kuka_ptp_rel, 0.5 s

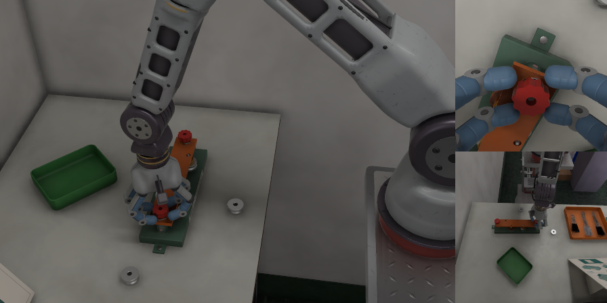R joints 7 45 116 1 20 -32, 714 -56 67, 0 1 -100, 91 42 0, 21, tips 19 -18 130, 18 19 131, -18 18 130, -18 -18 131. Torso joints 506. Base. Camera 441 735 972, 13 -73 -67, -99 -16 -2

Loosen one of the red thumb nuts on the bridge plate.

PTP_REL {A1 0.19, A2 -0.02, A3 0.10, A4 1.11, A5 -0.24, A6 62.21}
GRIP(21.0)
